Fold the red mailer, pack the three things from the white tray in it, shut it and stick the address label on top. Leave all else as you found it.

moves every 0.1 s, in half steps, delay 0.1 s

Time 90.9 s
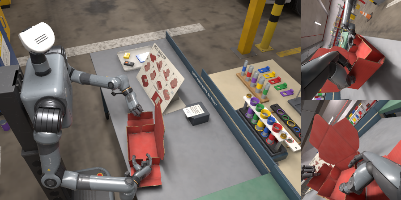C546 R484819453480513597598509519038t524507624i526579625m506544574r487541565e387780403 L478806521553585494483517597002t516468623i524444624m506456571r487460563e368772572

L503500563486494499500t501520501i502479501m500500503r500500503e477486515
L502496572487490498500t501519501i502479501m500500502e473484517
L502500577488490500500t501516500i502482500e475484516
L502508577489492501500t500509500i501488500m500500501r500500501e482486513
L504520576490492503500
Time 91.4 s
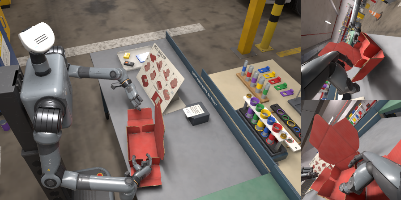C546 R484819453480514597598509519038t524507624i526579625m506544574r487541565e387780403 L477805540554583488476529593043t517495624i527414625m506456574r487460566e362768577

L504530573493494504500
L504526553495496503500
L506512522
L505504502501500502500
hold
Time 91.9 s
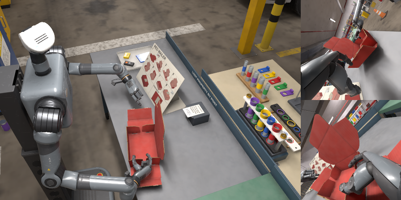C546 R484819453480514597598509519038t524507624i526579625m506544574r487541565e387780403 L477810552553583486473533590045t517496624i527412625m506456575r487460567e361767578

hold
hold
hold
L511504499
L511506499
hold
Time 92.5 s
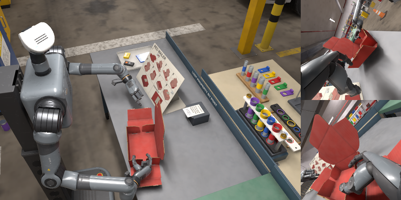C546 R484819453480514597598509519038t524507624i526579625m506544574r487541565e387780403 L478810551553583486473532591045t517496624i527412625m506456575r487460567e362767578

hold
L506502499
Lt500501500i500498500m500500502
Lt500505500i501493500m500498515r500501508
Lt500511499i501488500m500483536r500495531
Lt500515499i501488500m500452546r498464552
Lt500513498i501489498m500442533r495436545
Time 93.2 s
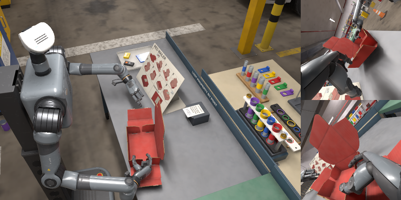C546 R484819453480514597598509519038t524507624i526579625m506544574r487541565e387780403 L478810551553583486473532591068t517505623i528400625m506441611r487455599e362767578

Lm500459514r495439523
Lm500479501r497469503
Lm500491500r499487498
hold
hold
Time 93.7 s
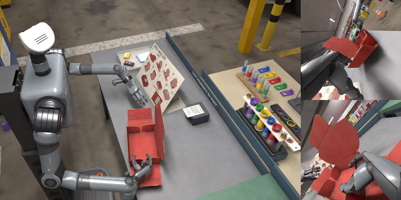C546 R484819453480514597598509519038t524507624i526579625m506544574r487541565e387780403 L478810551553583486473532591096t517513622i529398625m506394625r482394622e362767578

hold
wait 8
L503518514498500501500t500491502i500501500m500502500r500502500
L501534527496502500500t500485502i499506500m500507500r501508500
L504540519493504499500t500484502i499510500m500511500r501511500
L509538500492504498500t500494501m500511500r501510499
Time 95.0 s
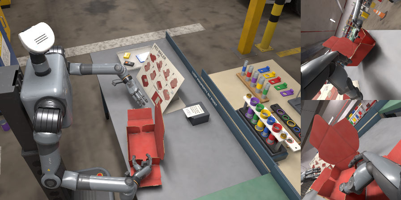C546 R484819453480514597598509519038t524507624i526579625m506544574r487541565e387780403 L477814555553583484474535590085t517503624i528403626m506398625r483398622e363768577

L513532481490504499500t500497500i500500499m500509500r501509499
L515524469490504499500i500501500m500504500r500504500
L517512456488504500500i500500499m500499500r500503500
L520502445488504500500t500488500i499508500m500502499
L522494437488506500500t500501500i500499500m500500499
